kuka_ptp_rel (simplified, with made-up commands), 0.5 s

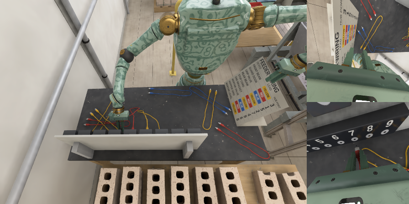R joints 23 60 -24 73 79 -43 5, 550 -553 86, 68 0 -73, -1 -100 0, 13. L joints -38 107 47 121 143 -87 63, 373 287 312, -1 -34 -94, -5 -94 34, 26. Torso joints 375. Base. Camera 873 -283 969, -51 -6 -86, -1 100 -7

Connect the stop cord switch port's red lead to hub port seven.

R: PTP_REL {A1 0.99, A2 -0.95, A3 -0.25, A4 -1.22, A5 -0.13, A6 -0.25, A7 -0.72}
R: GRIP(0.2)
L: PTP_REL {A1 -0.08, A2 0.07, A3 0.00, A4 -0.11, A5 0.02, A6 0.04, A7 -0.09}
